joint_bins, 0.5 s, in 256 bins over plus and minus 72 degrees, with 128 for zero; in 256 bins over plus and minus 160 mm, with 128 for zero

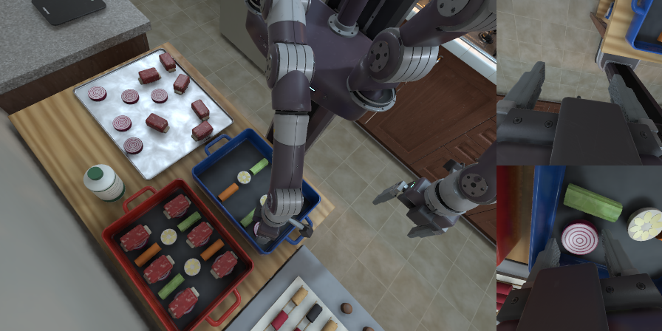R joints -51 88 2 37 0 48 111, 422 257 35, 5 6 -100, -86 -50 -8, 62. L joints 59 15 20 122 0 23 -58, 216 446 231, 0 0 -100, 1 -100 0, 94. Torso joints 865. Base. Camera 638 256 774, -38 -21 -90, -72 67 15

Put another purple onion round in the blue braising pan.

135 82 150 174 129 106 120 170 128 128 128 128 128 128 128 255 128 128 128 128
